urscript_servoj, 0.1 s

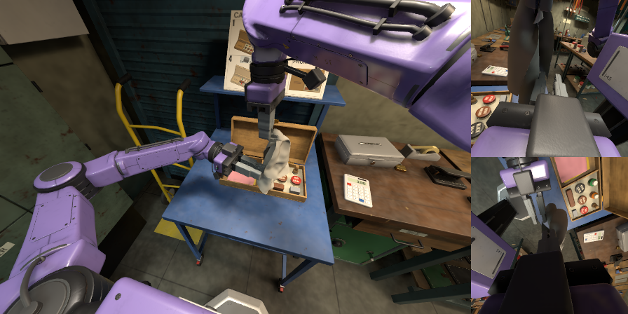R joints 150 -10 49 58 23 -124 13, 458 38 1187, -3 -10 -99, 97 -24 0, 3. L joints 86 59 91 110 13 -63 -73, 428 39 1076, -24 -97 -4, -97 24 0, 18. Torso joints 691. Base. Camera 129 23 1411, 69 20 -69, 27 -96 0
servoj([2.6109, -0.1698, 0.8619, 1.0103, 0.4083, -2.1655, 0.2335]) # right
rq_move(248) # right
servoj([1.4971, 1.0348, 1.5925, 1.9161, 0.2204, -1.0930, -1.2787]) # left
rq_move(206) # left
set_torso([0.691])
set_base([0.000, 0.000, 0.0000])

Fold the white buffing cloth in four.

servoj([2.6110, -0.1700, 0.8616, 1.0101, 0.4087, -2.1657, 0.2343]) # right
rq_move(252) # right
servoj([1.4997, 1.0049, 1.5882, 1.9300, 0.2035, -1.0398, -1.2946]) # left
set_base([0.000, 0.000, 0.0001])
